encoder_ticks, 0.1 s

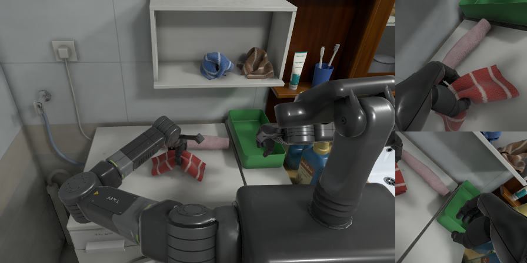R joints 96 33 -91 122 45 -80 83, 471 -39 163, 20 4 -98, 96 19 20, 26, tips 15 27 125, 21 67 126, 4 67 125, -12 68 122, -28 70 109. L joints 63 53 -62 102 57 -65 30, 539 242 67, -1 0 -100, -96 27 1, 19, tips 15 -29 124, 21 -63 125, 4 -62 125, -12 -57 122, -28 -59 109. Torso joints 293. Base. Camera -301 249 786, 81 -7 -58, -6 -100 3
3135,2420,1011,3432,2555,1134,2988,26,15,27,125,21,67,126,4,67,125,-12,68,122,-28,70,109,2769,2656,1346,3204,2696,1311,2390,19,15,-29,124,21,-63,125,4,-62,125,-12,-57,122,-28,-59,109,293,0,0,2048

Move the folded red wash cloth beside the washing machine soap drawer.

3135,2420,1011,3432,2555,1134,2988,26,15,26,124,21,68,126,4,68,125,-12,68,122,-27,69,109,2769,2674,1352,3195,2742,1331,2321,17,15,-30,125,21,-64,125,4,-62,125,-12,-57,122,-28,-59,109,293,0,0,2048
